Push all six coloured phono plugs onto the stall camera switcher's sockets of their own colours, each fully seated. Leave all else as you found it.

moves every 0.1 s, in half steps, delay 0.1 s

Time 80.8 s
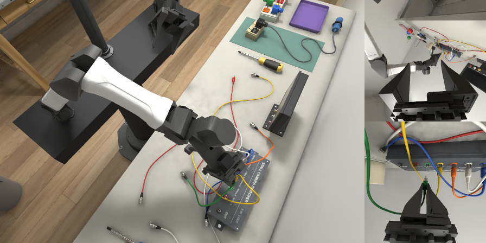C562 R532653281563551441571493570010 L478632390495532405574565518075

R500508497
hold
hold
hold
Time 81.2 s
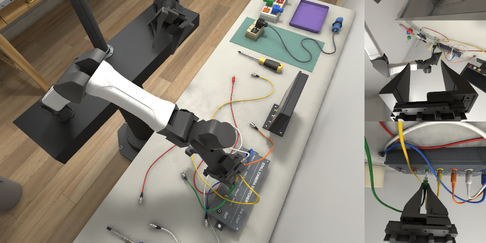C562 R532655281562552441571494570010 L478632390495532405574565518075

R504504499499500499500
R506508498496498498500
R504510496
R501510499
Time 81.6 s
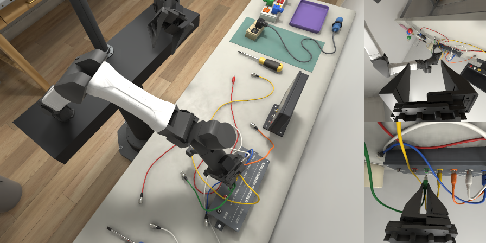C562 R533656281563551441571494570010 L478632390495532405574565518075

R496520501501500504500
R490530504504500507500
R490528506
R488524505502500509500
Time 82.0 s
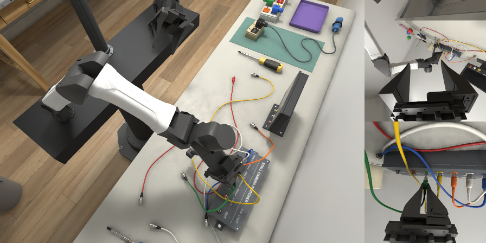C562 R533658281563551441571494571010 L478632390495532405574565518075

hold
hold
R468548512509498522500
R451576520514496533500
R436596530516496542500
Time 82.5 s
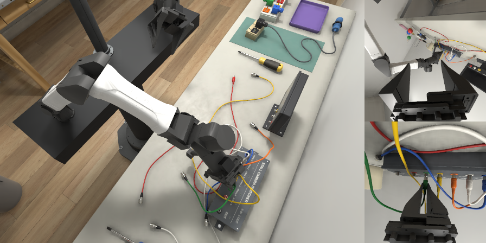C562 R533659280563551441571494570010 L478632390495532405574565518075

R421610538520494549500
R408624544521494554500
R396636555522492561500
R385642551526494568500
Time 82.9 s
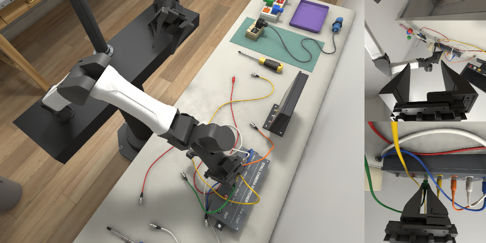C562 R532662282563552442570494571010 L478632390495532405574565518075

R378644552530494573500
R372644555534494577500
R368644559535494579500
R370646564
